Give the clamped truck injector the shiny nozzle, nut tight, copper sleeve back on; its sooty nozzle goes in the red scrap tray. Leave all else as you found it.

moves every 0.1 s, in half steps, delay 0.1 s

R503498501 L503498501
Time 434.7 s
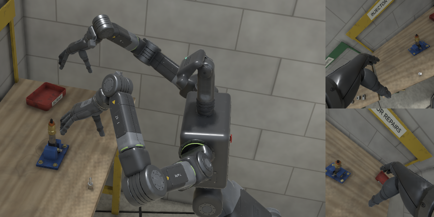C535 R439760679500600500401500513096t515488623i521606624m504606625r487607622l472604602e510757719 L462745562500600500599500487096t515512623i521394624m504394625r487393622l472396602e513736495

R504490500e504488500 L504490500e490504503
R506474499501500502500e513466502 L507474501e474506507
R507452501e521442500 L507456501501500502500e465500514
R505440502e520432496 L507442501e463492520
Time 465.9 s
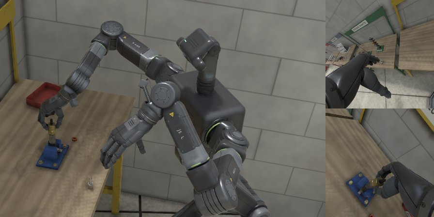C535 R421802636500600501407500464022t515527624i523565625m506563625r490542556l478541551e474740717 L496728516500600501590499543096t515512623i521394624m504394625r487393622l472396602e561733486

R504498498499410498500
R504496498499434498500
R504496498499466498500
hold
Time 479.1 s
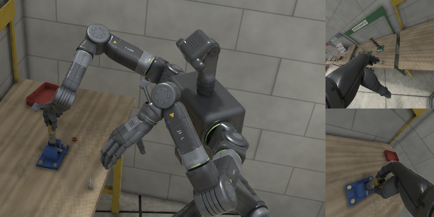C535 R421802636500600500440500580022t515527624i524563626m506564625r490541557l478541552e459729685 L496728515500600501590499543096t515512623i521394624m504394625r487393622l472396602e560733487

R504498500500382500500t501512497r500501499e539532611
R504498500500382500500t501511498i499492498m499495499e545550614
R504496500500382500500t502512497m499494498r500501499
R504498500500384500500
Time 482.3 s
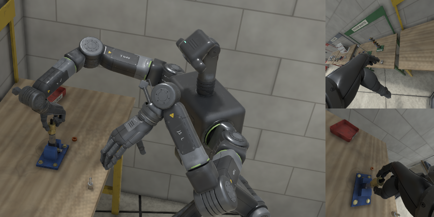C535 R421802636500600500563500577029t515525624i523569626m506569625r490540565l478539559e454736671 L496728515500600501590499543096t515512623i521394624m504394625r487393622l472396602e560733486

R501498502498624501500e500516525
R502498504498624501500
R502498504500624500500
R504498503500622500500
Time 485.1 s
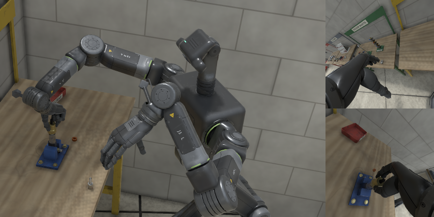C535 R421802636500600499533500594021t516528625i524564626m506564625r491540558l479540553e455734672 L496728515500600501590499543096t515512623i521394624m504394625r487393622l472396602e561733486

R503498501501382502500
R503498501500382500500
R503498501500382500500r500501499l500501499
R503498501498384501500
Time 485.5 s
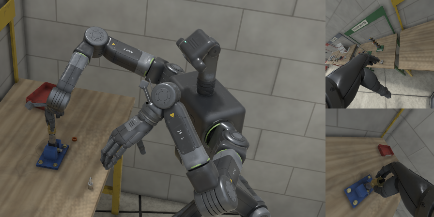C535 R421802636500600500458500591021t516528625i524564626m506564625r490541557l478541552e458730681 L497728515500600501590499543096t515512623i521394624m504394625r487393622l472396602e561733486

R503498501498384501500
R503498501500384500500r500502499
R503498501500384500500
R503498501500384500500e551554609
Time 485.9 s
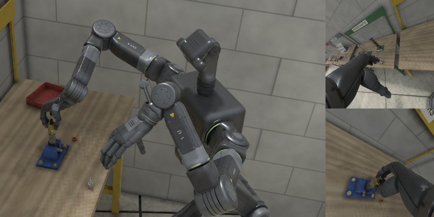C535 R421801636500600500407500536021t516528625i524564626m506565625r490542556l478542551e464731698 L496728515500600501590499543096t515512623i521394624m504394625r487393622l472396602e561733486

R503498501500384500500
R503498501498388501500
R503496501498398501500
R503496501498406501500
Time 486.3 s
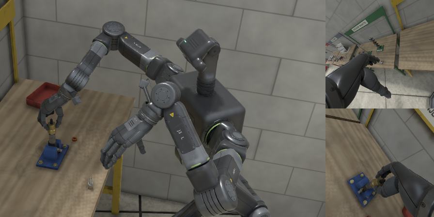C535 R421801636500600500407500463021t516528625i524564626m506565625r490543556l478542551e473739716 L496728516500600501590499543096t515512623i521394624m504394625r487393622l472396602e560733486

R502496499498422501500
R500496500498452501500
hold
R502496499500496500500
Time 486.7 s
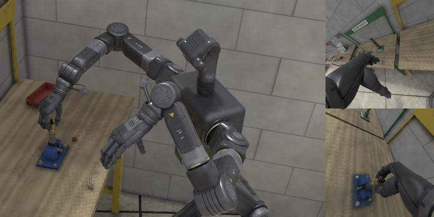C535 R421801636499600500432499427021t516528625i524564626m506565625r490543556l478542551e477743721 L496728516500600501590499543096t515512623i521394624m504394625r487393622l472396602e560733486

hold
Rt499514496i498491498
R502498499499516498500t500506498i499496499m500497499
R503498501499538498500t500499500i500501500m500501500
R503498501500564500500
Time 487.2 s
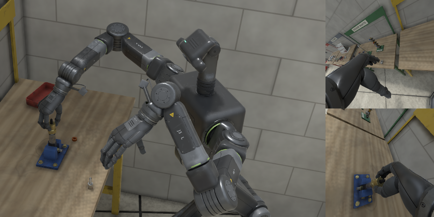C535 R421801636500600500430500428022t515527625i524564626m506565625r490543556l478542551e477743721 L496728515500600501590499543096t515512623i521394624m504394625r487393622l472396602e560733486

R503498501500582500500t501499500i500502500m500502500e477502474
R502498499500598500500t501498500i500502500m500502500
R502498499500612500500t500496500i500503500m500503500
R501496497500620500500t500497500i500503500
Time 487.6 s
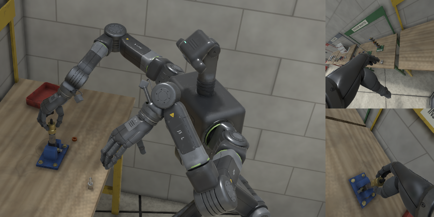C535 R421802636500600500405500470027t516526625i524567626m506568626r490543556l478542551e473743717 L497728515500600501590499543096t515512623i521394624m504394625r487393622l472396602e560733487

R501498497500624500500r500499501l500500501
R502500499502626499500t500501500r500498504l501498503e442474392
R502498499502626499500m500499500l501497504
R502498499502624499500i499499500r500499506l501498505e460482392
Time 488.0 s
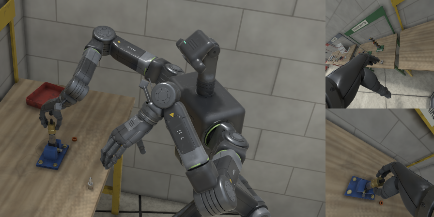C535 R421801636500600499412500547032t515523625i524570626m506570626r490542557l478541552e463739700 L496728515500600501590499543096t515512623i521394624m504394625r487393622l472396602e560733487

R504502500501626497500i499499499m501499499l500499504e472474397
R503498501500624500500r500500502l500500503e483464405
R501494502500626500500r500500502e487480421
R501496502500624500500r500500502l500500502e490490430
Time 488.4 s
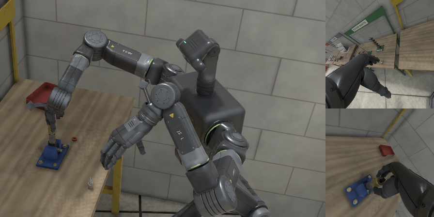C535 R421802636500600500484500599030t515524625i523569625m506569625r490541563l479539558e456733677 L496728515500600501590499543096t515512623i521394624m504394625r487393622l472396602e560733487

R504500503499624498500
R501498502500624500500r500500502
R501498502500624500500
R501498502500622500500r500499501e497522506
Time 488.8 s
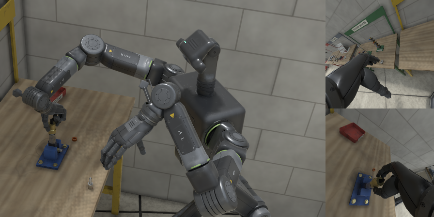C535 R421801636500600500554500584030t515524625i523569625m507569625r490541565l478539559e455735671 L497728515500600501590499543096t515512623i521394624m504394625r487393622l472396602e560733486

R502498504500624500500
R502498504498624501500
R504500503498624501500
R501498502498624501500
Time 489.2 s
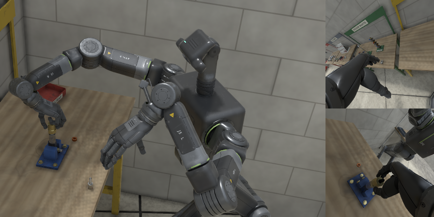C535 R421801636500600500598500519030t515524625i523569625m507569625r490540566l478539559e454739675 L496728515500600501590499543096t515512623i521394624m504394625r487393622l472396602e560733486

R501496502499624498500
R503496501497610499500
R504496500498570501500
R504498500498528501500
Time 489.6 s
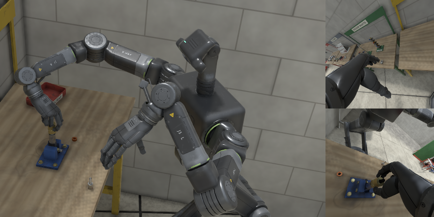C535 R421801636500600500582500443030t515524625i523569625m507569625r490540566l478539559e458740691 L496728515500600501590499543096t515512623i521394624m504394625r487393622l472396602e560733486

hold
R501498497500500500500
hold
hold
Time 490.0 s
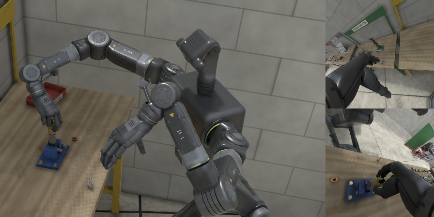C535 R421801636500600500575500433030t515524625i523569625m507569625r490540566l478539559e460740695 L496728515500600501590499543096t515512623i521394624m504394625r487393622l472396602e560733486

R504496503498498501500t500502499
R502496504499494503500t500506499i500496500m500496500
R501498502501490502500
R502498499500478500500t500499500i500496500m500496500
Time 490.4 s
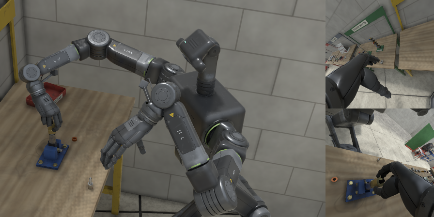C535 R421801636500600499575500434028t515525624i523568625m507568625r490540566l478539559e460740695 L496728515500600501590499543096t515512623i521394624m504394625r487393622l472396602e560733486

R502498499500446500500t500499500i500501500m499500500
R502498499500412500500t500506499i500499499m500498499r500500499
R502498499503390501500t500512498i500496499m500496499r500500497l501500497
R502498499503384501500t500513497i499494499m500494498
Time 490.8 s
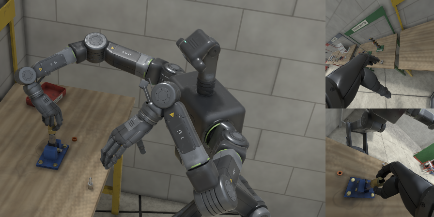C535 R421801636499600499592500461025t516526624i524567625m506566625r490540566l478539559e457741687 L496728515500600501590500543096t515512623i521394624m504394625r487393622l472396602e560733486

R504496500503382501500t500513497i499493499m500494498r500500497e489486429
R505496502500382500500r500500497l501501497
R503496501500382500500t500513496i499493498m500493498r500500497
R503498501502384499500r500500497
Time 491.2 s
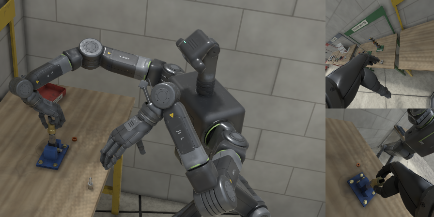C535 R421801636499600499593501536022t516528624i524565625m506565625r490540562l479539556e454739674 L496728515500600501590499543096t515512623i521394624m504394625r487393622l472396602e560733486

R503498501503384501500r500500497l500500498
R503498501501382502500e507470510
R501496502501382502500r500501498l500500498
R501496502500382500500
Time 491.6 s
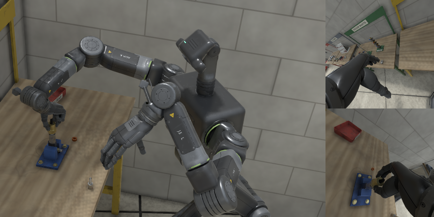C535 R421801636500600500542500591022t517528624i524565625m506565625r491540559l479540553e455735672 L496728515500600501590499543096t515512623i521394624m504394625r487393622l472396602e560733486

R501498502500384500500e516472546
R501498502500384500500t499514496r499501499l500501499
R501496502500384500500
R501498502500384500500
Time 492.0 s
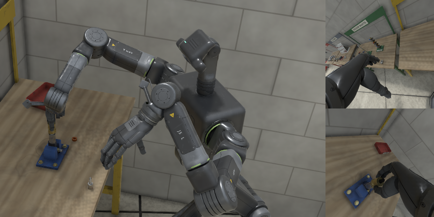C535 R421801636500600500466500594022t516528624i524565625m506565625r490541557l479540552e458729681 L497728515500600501590499543096t515512623i521394624m504394625r487393622l472396602e560733487

R503498501500384500500r500501499l500501499
R503498501500384500500e538530605
R503496501500384500500
R503498501500384500500
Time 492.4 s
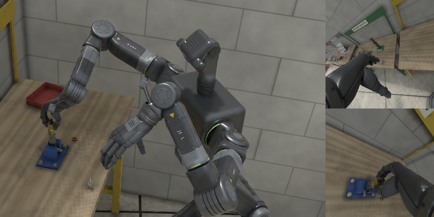C535 R421801636500600500410500544022t516528624i524565625m506565625r490542556l478542551e464731698 L496728515500600501590499543096t515512623i521394624m504394625r487393622l472396602e560733486

R503496501499386503500
R503496501498390501500
R502496499498398501500e540526553
R502496499500408500500
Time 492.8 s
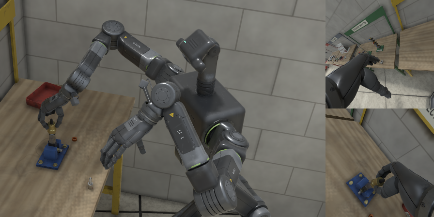C535 R421801636500600500407500463022t516528624i524565625m506565625r490542556l478542551e475740718 L496728516500600501590499543096t515512623i521394624m504394625r487393622l472396602e560733486

R502496499498420501500
R502496499498450501500
hold
hold
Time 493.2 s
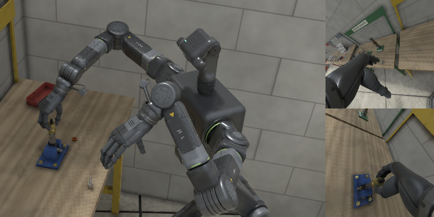C535 R421801636500600499431499428022t515528624i524565625m506565625r490542556l478542551e477742721 L496728516500600501590500543096t515512623i521394624m504394625r487393622l472396602e561733486

hold
R502498499502522499500t500509498i500495499m500495498r500501500
R502498499502546499500t500503500i500499500m500499500r500501500e493506495
R502498499500572500500t500499500i500501500m500501500r500499500
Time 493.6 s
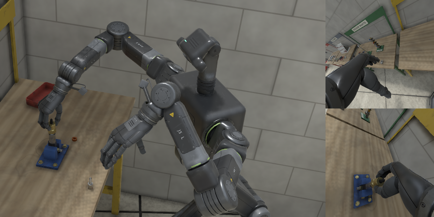C535 R421801636500600500429500429022t515528624i524565625m506565625r490542556l478542551e477741721 L496728516500600501590499543096t515512623i521394624m504394625r487393622l472396602e561733486

R503498501500590500500t501499500i499502500m500501500r500499500
R502498499500602500500t501498500i499502500m500502500
R502498499500608500500
R501498497500610500500i500501500
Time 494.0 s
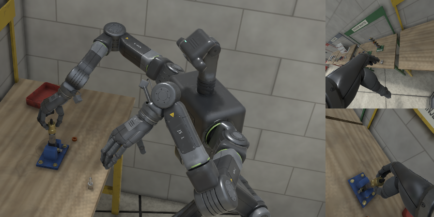C535 R421801636500600500403500475026t515526624i523568625m506567626r490542556l478542551e473741716 L496728515500600501590499543096t515512623i521394624m504394625r487393622l472396602e561733486

R500498500500610500500
R500498500500608500500m500501500r500500501l500499501e452476406
R503498501500608500500r500499502l500500502
R503498501502608499500l500499501e463486406
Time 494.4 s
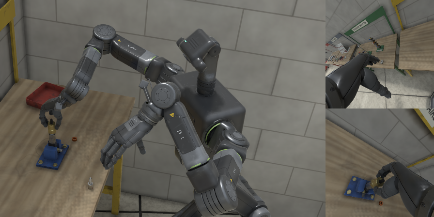C535 R421801636500600499410500544028t515525624i523569625m506568626r490542556l478541551e463737701 L496728515500600501590500543096t515512623i521394624m504394625r487393622l472396602e560733486

R503498501501608497500r500499502l500500501e470488410
R503498501501608497500r500500501l500500501e478480412
R503498501500604500500r500500501e485482426
R503498501500572500500r500500502l500500502
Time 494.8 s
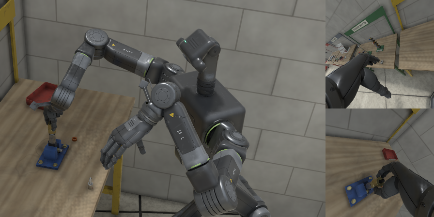C535 R421801636500600500461500592029t515525624i523569625m506569626r490541559l478541552e457734684 L496728515500600501590500543096t515512623i521394624m504394625r487393622l472396602e560732486

R500496500500534500500r500500504l500500503
R501498502l501498504
Rr500500503l501499504
Rl500500502
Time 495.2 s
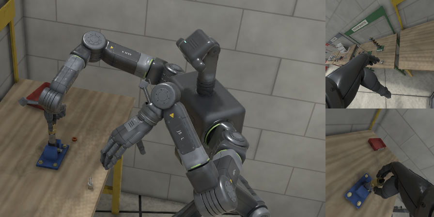C535 R421801636500600500492500600029t515525624i523569625m506569626r490541562l478540556e456733678 L496728515500600501590499543096t515512623i521394624m504394625r487393622l472396602e560733486

Rr500500502l500500502
Rr500500502
R500498500
Rr500500501
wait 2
R501498502500498500500t500505500i500495500m500494499
R501498502500496500500
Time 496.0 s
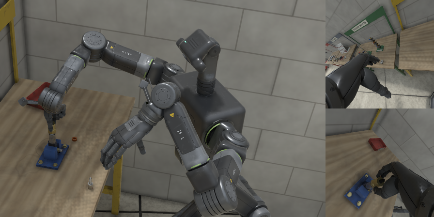C535 R421801636500600500492500600029t515525624i523569625m506569626r490540565l478540559e456733678 L496728515500600501590499543096t515512623i521394624m504394625r487393622l472396602e560733486

R503498501500490500500t500505500i500495500m500494500
R503498501500480500500t500503499i500499499m500498499
R503500501500450500500t500509498i500497499m500496498r500500499l501500499
R501500502500418500500t500514496i499494498m500494497r500500497l501500497
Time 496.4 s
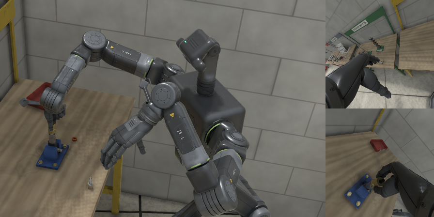C535 R421801636500600500486500599024t516527625i524566626m506566626r490540565l478540559e456733678 L496728515500600501590499543096t515512623i521394624m504394625r487393622l472396602e560733486

R501498502499400503500t500514496i499493498m500493497
R501498502499394503500t500514496i499493498m500492497r500500497e527492576
R501498502500394500500r500500497l500500498
R501498502500394500500t500512497i499495499m500494498l500500498
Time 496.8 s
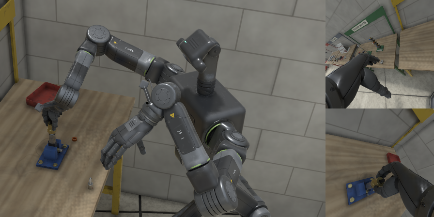C535 R421801636499600500433500574022t516528624i524565625m506566625r491540562l479540556e460731690 L497728515500600501590499543096t515512623i521394624m504394625r487393622l472396602e560733486

R501498502500394500500t500510497i499496499m500495498r499500497l500501498
R501498502500394500500t500511497r499500497l500501498
R500498500500394500500t500513497i499495499m500494498l500501498
R503498501500394500500t500514496i499494498r500501498l500501498
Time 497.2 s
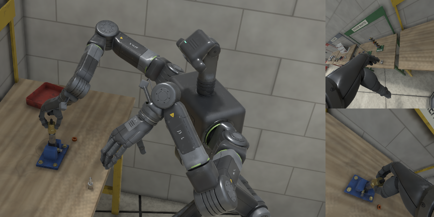C535 R421801636500600500401500514022t516528624i523565625m507566625r490540559l479540554e467735707 L497728515500600501590499543096t515512623i521394624m504394625r487393622l472396602e560733486

R503498501500398500500t500515496m499493498l500501498
R501498502498404501500r500501499
R498494501498432501500r500501499
R500492500498466501500t501514496
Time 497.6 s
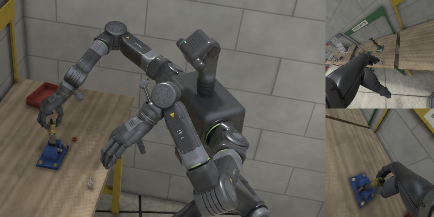C535 R421801636500600500414500448022t515528624i523565625m506566625r490541557l478542551e476741719 L496728516500600501590499543096t515512623i521394624m504394625r487393622l472396602e560733486

R502488499
R501486497r500502499
R500488500
R502492499
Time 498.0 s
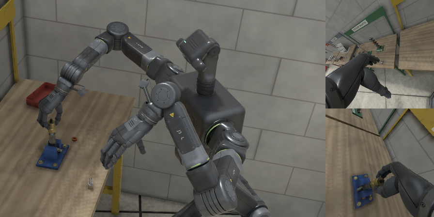C535 R421800636500600500423500436022t515528624i523565625m506566625r490542556l478542551e477742721 L496728515500600501590499543096t515512623i521394624m504394625r487393622l472396602e560733486

hold
R502496499
hold
R502492499
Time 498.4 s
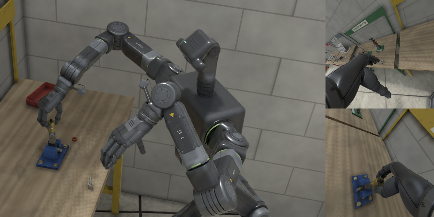C535 R421799636500600500423500436022t515528624i523565625m506566625r490543556l478542551e477742721 L496728515500600501590499543096t515512623i521394624m504394625r487393622l472396602e560733486

R503480501
R503464501
R503448501
R502438499
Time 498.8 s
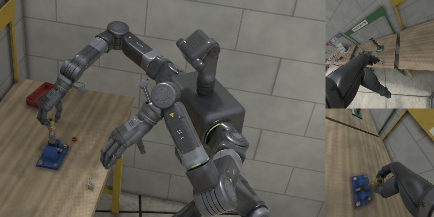C535 R421796636500600500423500436022t515528624i523565625m506566625r490543556l478542551e477741721 L496728515500600501590499543096t515512623i521394624m504394625r487393622l472396602e560733487

R501424497
R504426491500502500500
R510450468501504502500
R516494441500508500500e472470461
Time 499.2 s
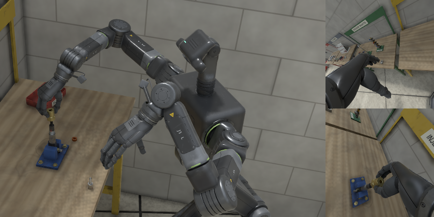C535 R421783635500600499423499437022t515528624i523565625m506566625r490543556l478542551e477738720 L496728516500600501590499543096t515512623i521394624m504394625r487393622l472396602e560733487

R522542418502510499500e458472443
R525576407500510500500e450484432
R524598410500510500500e446500425
R522608418498510501500e447512422
